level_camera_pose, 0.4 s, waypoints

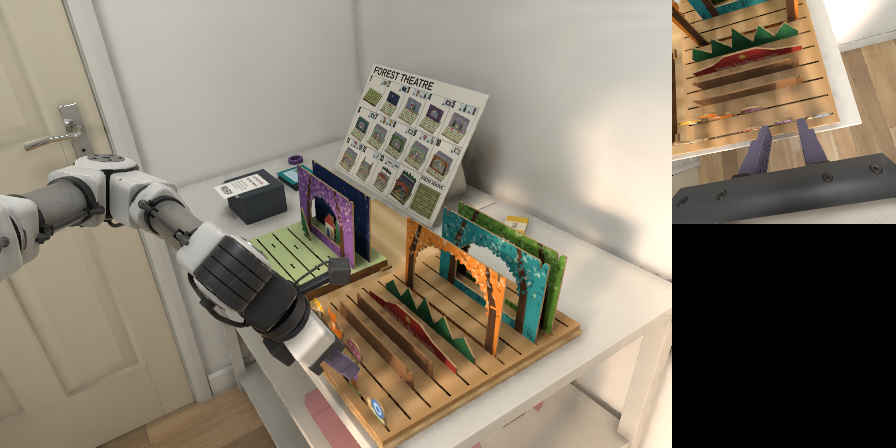R -39 499 499, 44 86 26, 50 0 -86, 34. Base. Camera 591, -5 50 86, 100 9 0
R490625375544586526550500414034 B500500500

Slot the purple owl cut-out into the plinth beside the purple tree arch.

R493632377544586526550500414034
